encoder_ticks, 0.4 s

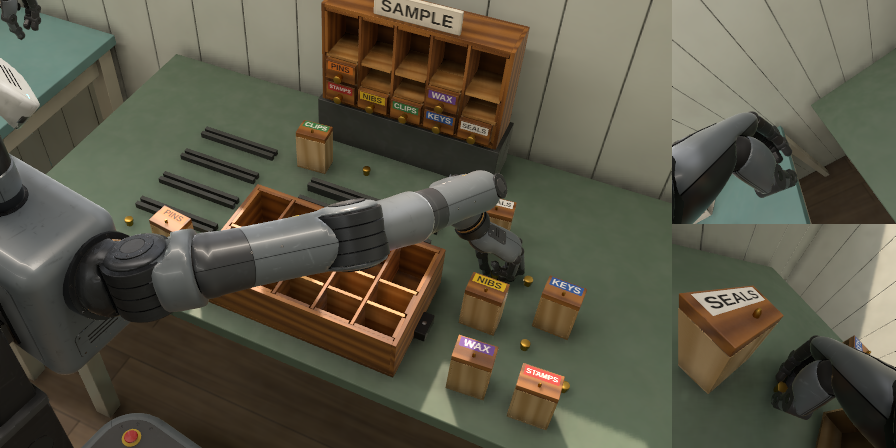R joints 84 67 -115 54 -97 52 -98, 650 -524 20, -1 0 -100, 40 -92 0, 14, tips 17 31 124, 25 63 124, 6 62 124, -13 40 67. L joints 132 130 -123 116 80 -66 27, 480 537 265, 0 0 -100, -97 -26 0, 20, tips 17 -29 124, 25 -65 125, 6 -65 124, -13 -40 66. Torso joints 613. Base. Camera -298 -806 1164, 56 39 -73, 57 -82 0
3006,2808,736,2661,947,2643,930,14,17,31,124,25,63,124,6,62,124,-13,40,67,3550,3524,644,3368,2961,1299,2358,20,17,-29,124,25,-65,125,6,-65,124,-13,-40,66,613,0,0,2048

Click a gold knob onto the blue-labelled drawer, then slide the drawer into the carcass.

3006,2808,736,2661,947,2643,930,0,18,43,121,25,57,125,6,56,123,-13,40,66,3550,3524,644,3368,2961,1299,2358,20,17,-28,124,25,-66,125,6,-65,124,-13,-41,66,613,0,0,2048
